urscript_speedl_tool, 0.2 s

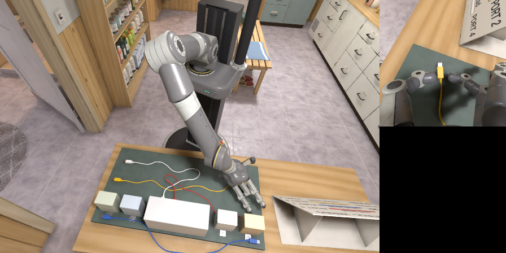R 294 845 366, 62 78 -2, 12 -13 -98, 24, tips 0 -26 158, 30 120 161, 0 22 160, -30 121 160. Base. Camera 886, 3 78 63, 100 -4 0

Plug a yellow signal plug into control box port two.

speedl(in_tool([-0.037, -0.005, 0.052, 0.11, -0.08, 0.10]), a=5)
rq_move(215)
set_thumb([0.000, 0.000, 0.000])
set_index([0.000, 0.006, -0.006])
set_middle([0.000, 0.008, 0.002])
set_ring([0.000, 0.000, 0.000])
set_base([0.000, 0.000, 0.00])
